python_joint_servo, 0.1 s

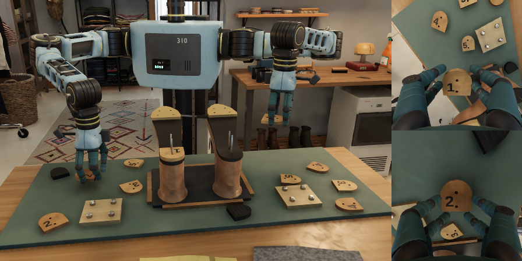R joints 92 30 -104 82 93 -78 -136, 529 -129 935, 0 0 -100, -99 -14 0, 51, tips 19 -34 131, 19 33 131, -19 21 129, -19 -21 129. L joints 104 88 -91 122 -82 101 25, 370 361 1065, -1 0 -100, 98 -18 -1, 40, tips 19 30 130, 19 -26 130, -19 -35 131, -19 36 131. Torso joints 729. Base. Camera 1288 279 1383, -91 -15 -37, -17 99 0
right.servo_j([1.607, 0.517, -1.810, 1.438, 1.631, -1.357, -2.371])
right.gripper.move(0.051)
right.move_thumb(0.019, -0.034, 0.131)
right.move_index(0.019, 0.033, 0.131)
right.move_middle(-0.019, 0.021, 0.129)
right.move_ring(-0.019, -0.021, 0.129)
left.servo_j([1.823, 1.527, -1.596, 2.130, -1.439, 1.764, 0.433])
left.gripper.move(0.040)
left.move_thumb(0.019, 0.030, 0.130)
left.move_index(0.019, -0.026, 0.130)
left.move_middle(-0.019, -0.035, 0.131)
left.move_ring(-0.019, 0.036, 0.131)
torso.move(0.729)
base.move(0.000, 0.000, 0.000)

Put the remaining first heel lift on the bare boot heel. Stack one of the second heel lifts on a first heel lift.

right.servo_j([1.607, 0.518, -1.809, 1.439, 1.632, -1.356, -2.371])
right.gripper.move(0.037)
right.move_thumb(0.019, -0.026, 0.130)
right.move_index(0.019, 0.021, 0.129)
left.servo_j([1.827, 1.267, -1.548, 1.955, -1.396, 1.784, 0.082])
left.move_index(0.019, -0.026, 0.129)
left.move_middle(-0.019, -0.024, 0.129)
left.move_ring(-0.019, 0.026, 0.130)
